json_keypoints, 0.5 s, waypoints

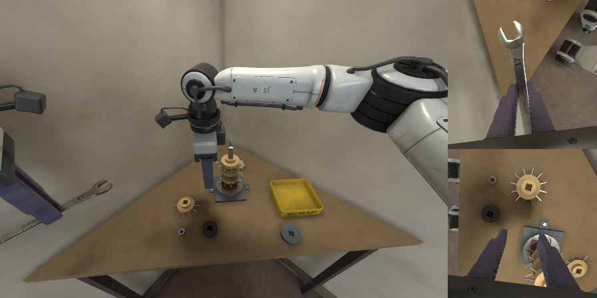R 469 -12 148, 0 1 -100, 100 -5 0, 50. L 359 290 221, 0 0 -100, -80 -60 0, 17. Base. Camera 155 -12 506, 76 -11 -64, -14 -99 0
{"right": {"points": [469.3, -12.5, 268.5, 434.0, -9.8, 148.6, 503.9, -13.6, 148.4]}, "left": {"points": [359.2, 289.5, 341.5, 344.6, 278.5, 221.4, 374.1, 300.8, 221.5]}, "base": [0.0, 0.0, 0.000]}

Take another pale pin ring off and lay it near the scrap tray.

{"right": {"points": [524.9, -72.1, 305.6, 489.9, -73.6, 185.7, 559.8, -70.1, 185.6]}, "left": {"points": [359.1, 289.6, 341.9, 351.3, 283.7, 221.9, 367.3, 295.7, 221.9]}}
